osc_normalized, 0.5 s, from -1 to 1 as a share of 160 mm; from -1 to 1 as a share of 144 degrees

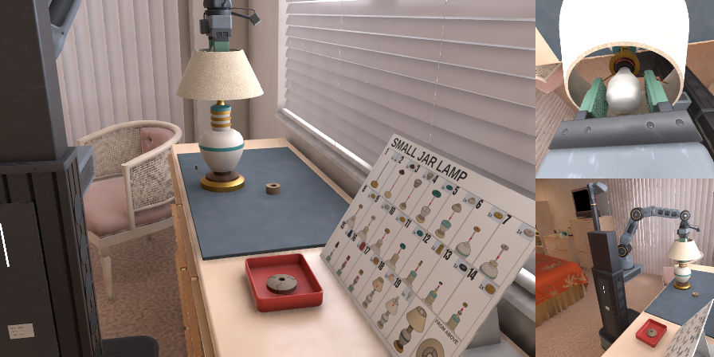R 240 -447 384, 0 0 -100, -99 -12 0, 54. Base. Camera -1107 -350 498, 93 -16 -33, -17 -99 0

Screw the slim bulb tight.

[0.000, 0.000, 0.000, 0.000, 0.000, -0.013, 0.15, 0.000, 0.000, 0.000]
